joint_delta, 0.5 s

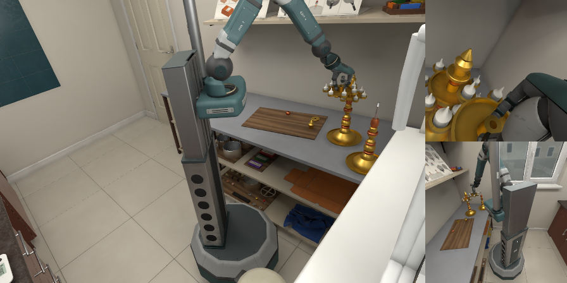R joints -15 30 116 -4 15, 585 161 352, -1 16 -99, 100 5 -1, 11, tips 16 28 124, 15 63 125, 7 45 62. Torso joints 810. Base. Camera 244 -1036 865, -21 82 -53, 98 15 -15

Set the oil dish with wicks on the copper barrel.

R542587309600495489t502516496i503485495m500500501 B500500500
